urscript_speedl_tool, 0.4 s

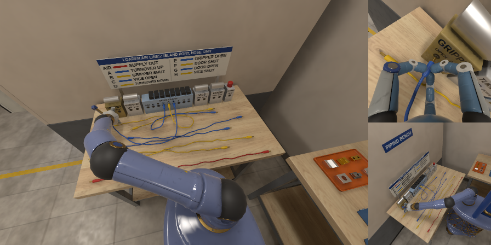R -440 652 557, -32 64 70, 91 0 42, 10, tips 0 -14 132, 9 5 132, -11 8 132. Base. Head -12 52. Camera 711, 0 79 62, 100 0 0

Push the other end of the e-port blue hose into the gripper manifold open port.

speedl(in_tool([0.013, 0.005, 0.016, 0.00, 0.00, 0.00]), a=5)
rq_move(255)
set_thumb([0.000, 0.000, 0.000])
set_index([0.000, 0.000, 0.000])
set_middle([0.000, 0.000, 0.000])
set_base([0.000, 0.000, 0.000])
set_head([0.00, 0.00])
